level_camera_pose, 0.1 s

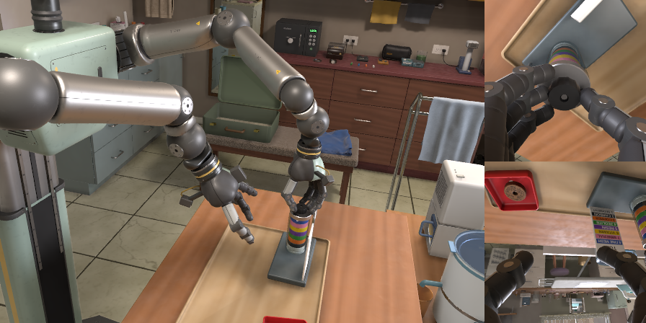R 44 534 776, 57 82 -1, 1 0 100, 62, tips 0 -41 145, 23 103 129, 0 39 147, -23 102 129. L 189 594 965, 0 100 -1, -91 0 -42, 28, tips 0 22 145, 23 -19 146, 0 -23 147, -23 -18 146. Base. Camera 760, 3 44 90, 100 -6 0
R511633444557582499501500600062t500500500i500500500m500500500r500500500 L547649491500600499409500458028t500500500i500500500m500500500r500500500 B500500500

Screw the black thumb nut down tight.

R511633444557582499501500600063 L547648491500600499410500457028t500501500m500499500
